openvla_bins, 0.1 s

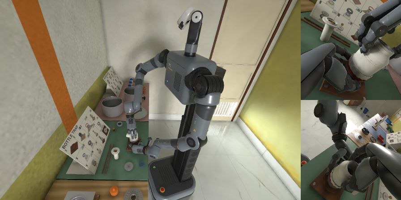R -131 265 1060, -2 84 55, 17 54 -82, 55, tips 16 10 124, 27 82 125, 6 81 125, -13 41 59. L -130 344 1098, -30 -17 94, 93 -26 25, 35, tips 17 -12 123, 27 -82 125, 6 -45 63, -14 -42 57. Base. Camera 930, 4 -84 -54

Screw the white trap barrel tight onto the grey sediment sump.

128 128 127 127 155 146 106 128 128 128 128 128 128 128 128 128 128 128 128 128 128 128 128 128 128 52 128 128 128 128 128 128 128 128 128 128 128 128 128 128 128
